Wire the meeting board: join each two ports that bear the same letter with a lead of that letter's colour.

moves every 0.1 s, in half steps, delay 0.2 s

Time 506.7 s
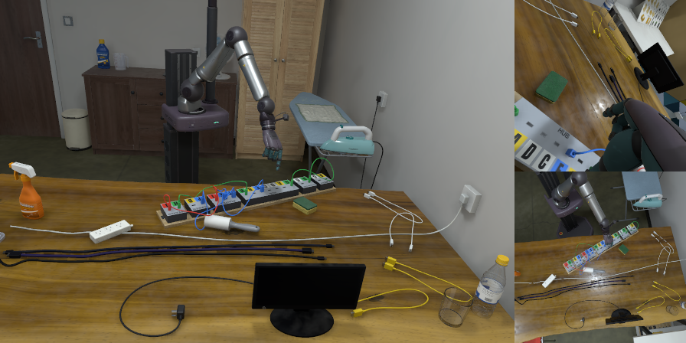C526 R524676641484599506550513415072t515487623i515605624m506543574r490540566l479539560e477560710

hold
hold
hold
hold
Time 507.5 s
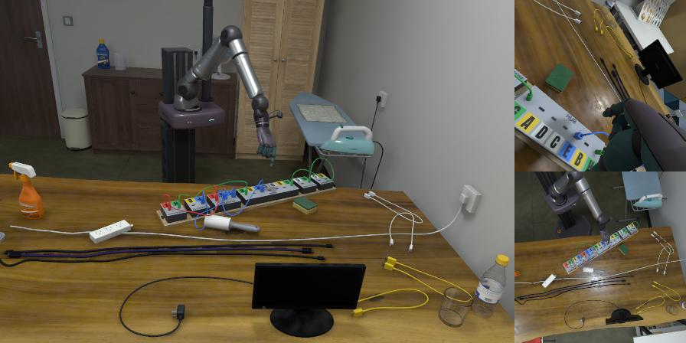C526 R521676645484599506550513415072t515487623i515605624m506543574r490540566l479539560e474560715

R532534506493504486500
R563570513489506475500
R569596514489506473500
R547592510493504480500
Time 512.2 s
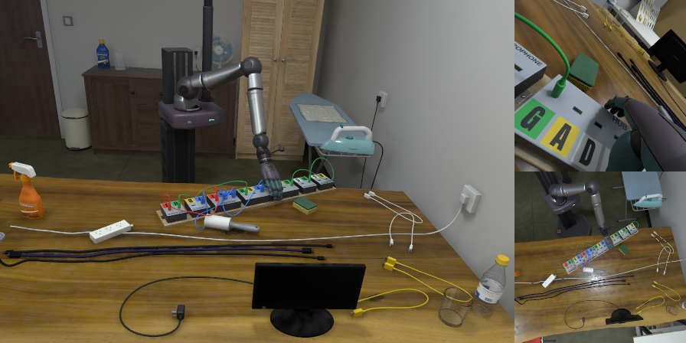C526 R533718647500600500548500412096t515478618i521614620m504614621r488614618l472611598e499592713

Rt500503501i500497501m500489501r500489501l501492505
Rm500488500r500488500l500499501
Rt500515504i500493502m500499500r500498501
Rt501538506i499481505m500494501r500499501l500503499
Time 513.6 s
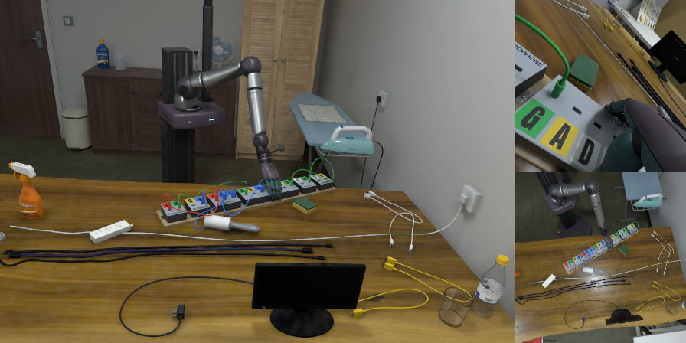C526 R533718647500600500548500413096t515490623i521606624m504602625r488602622l472602604e498591712

R476502501500508500500
R462504502500512500500
R444504505500514500500
R424504506500518500500t502561495m499481500r499492501l499495502
R408504507500522502500
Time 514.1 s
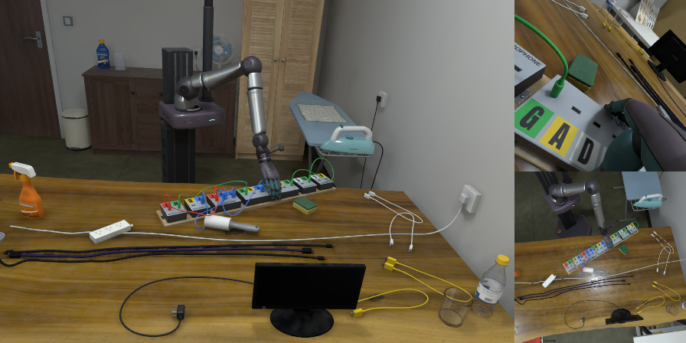C526 R532718647501600500547500412096t517492624i523607623m506604625r489604621l474603603e498591713

R398504505500522502500
R392510506502520504500t498558493i495461507m497473500r498494502l497495503
R388510502504520504500r498493502l497495503
R388512500504522504500
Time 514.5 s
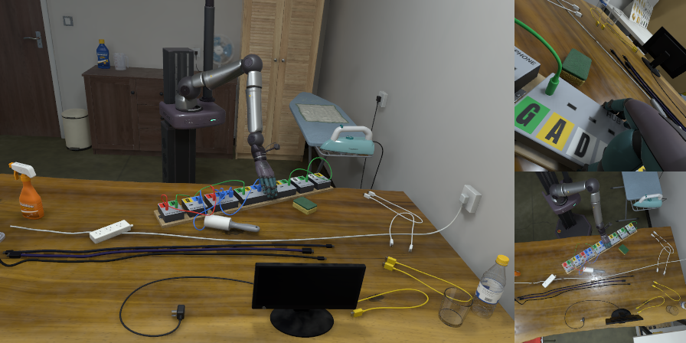C526 R524717648502600499544498410096t522499625i527612622m508609625r490610619l475599605e497588714

R386512498
R386512500504522506500
R384512500504524506500t497556492i492458508m495470500r498491503l497497501
R384514500
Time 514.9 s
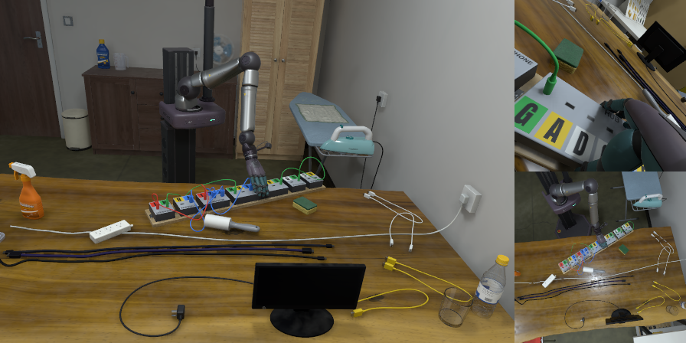C526 R514716649502600499543498410096t524500626i530614620m510611624r490613618l475598605e495586711

R384514500504526504500l497499501
R384514500504526506500e503512490
R384514500504528506500i490458508l497501500e503512490
R380514502l497499501
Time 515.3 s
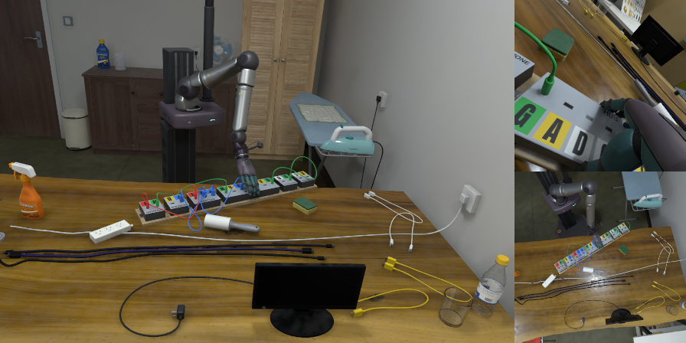C526 R504716649502600499541498409096t524500626i531614621m511612624r491614618l475599605e493584708

R380514502504528504500
R388514502504528504500
R394514502504530504500
R402514501
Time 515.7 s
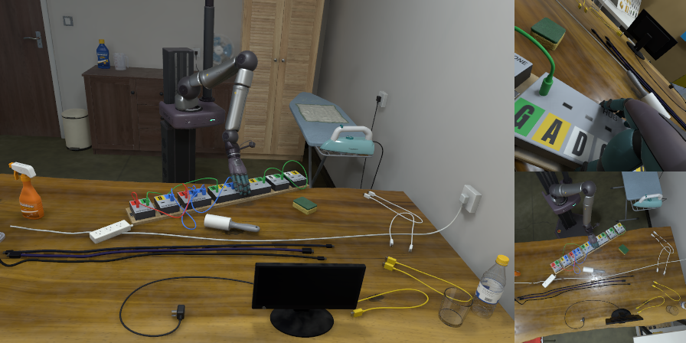C526 R494716649502600499539498408096t523500626i532613621m511611624r491614618l475601604e491584704

R414514501
R422514500504528506500
hold
hold
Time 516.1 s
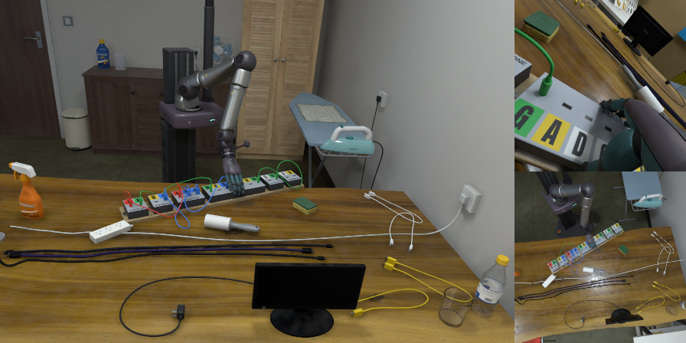C526 R489716649502600499538498408096t523500626i532613621m512611624r492615618l475601604e490584702

hold
hold
hold
hold
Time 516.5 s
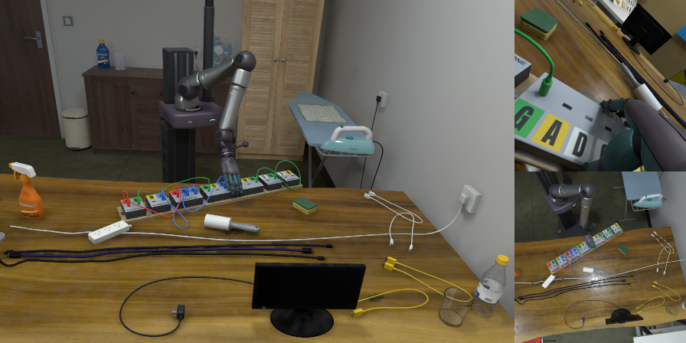C526 R487716649502600499537498407096t522500626i532613621m512611624r491615618l475601604e490584701

hold
hold
hold
hold
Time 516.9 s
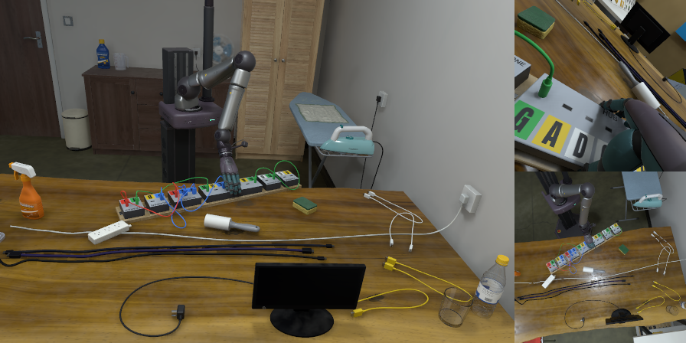C526 R486716649502600499536498407096t520499626i531612621m511611624r491614618l474600604e490584701

Rt500557492
R462514502504522504500
hold
hold
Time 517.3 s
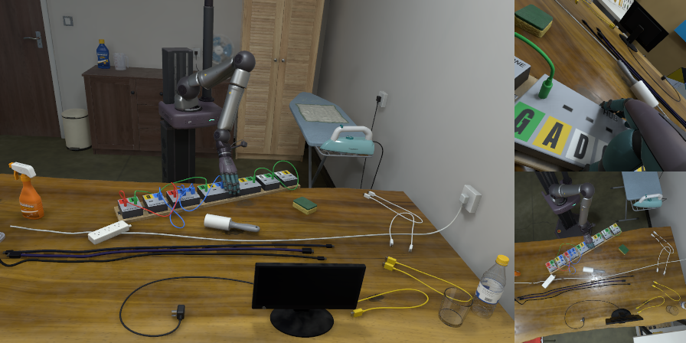C526 R485716649502600498535498406096t518499626i530612622m510611624r490614618l473600604e490584701

hold
R468514502
hold
R472514502
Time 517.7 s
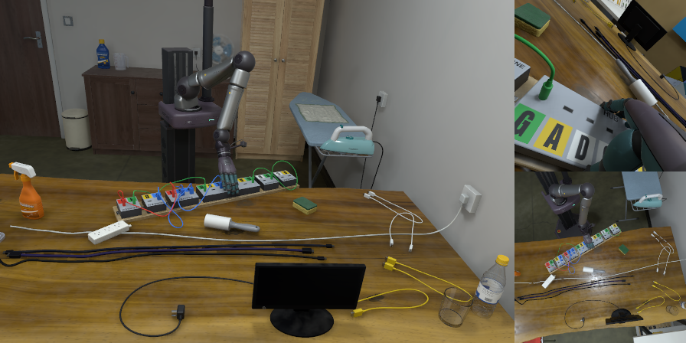C526 R484716649502600498534498406096t516499626i529611622m510610624r490614618l473600604e490584701

hold
Rt503558493i492460507
hold
hold
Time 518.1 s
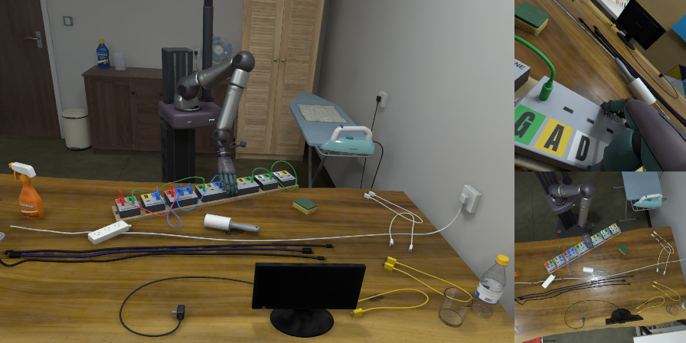C526 R483716649502600498533498406096t514498625i529611622m509610624r489614618l472600605e490584701

hold
hold
Rr499490503l500497501
hold
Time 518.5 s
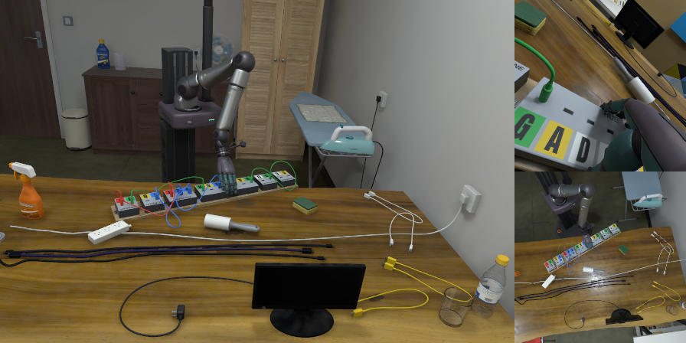C526 R483716649502600498532497405096t512497625i528610623m509609624r489613618l472600605e490584701

Rl500496502
hold
hold
hold
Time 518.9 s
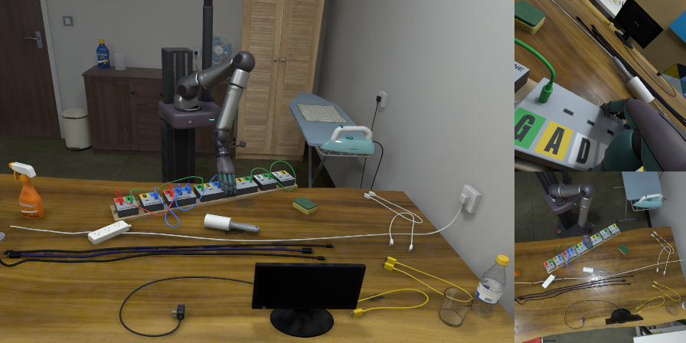C526 R482716649502600498531497405096t511496625i527609623m508608624r488613619l472598606e490585701

hold
hold
hold
hold
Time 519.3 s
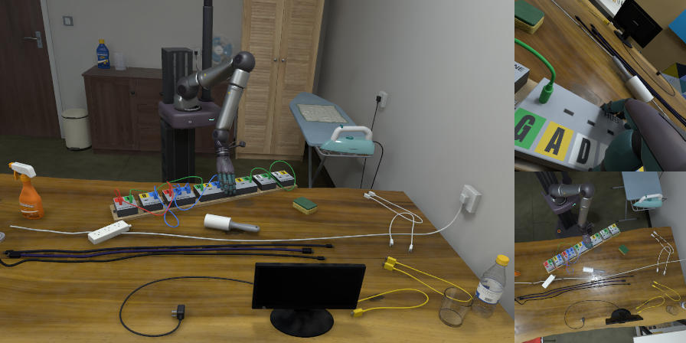C526 R482716649502600498531497405096t511496625i527609623m508608624r488613619l472598606e491585702

hold
hold
hold
hold
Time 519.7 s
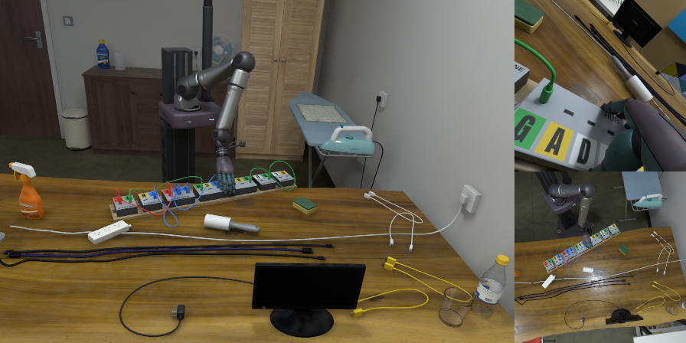C526 R481716650502600498530497405096t510496625i526609623m507608624r487613619l472598606e491585702

hold
hold
hold
hold
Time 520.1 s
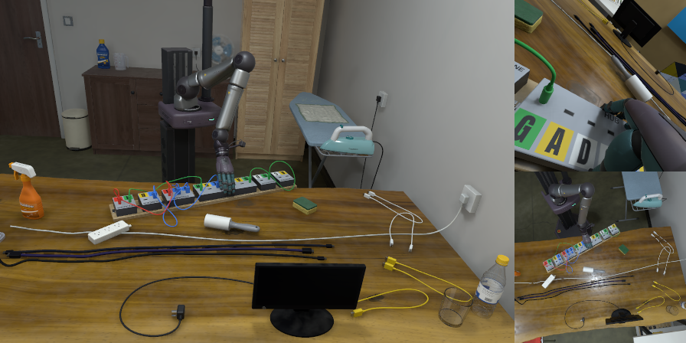C526 R481716650502600498530497405096t510495624i526609623m507608624r487612619l471598606e491585702

hold
hold
hold
hold
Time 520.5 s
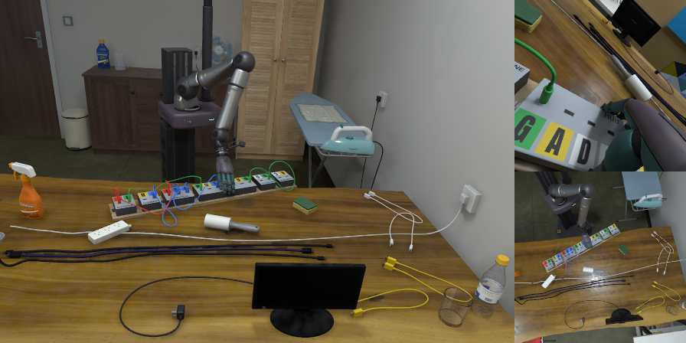C526 R481716650502600498530497404096t510495624i526608623m507608624r487612619l471597606e491585702

hold
hold
hold
hold
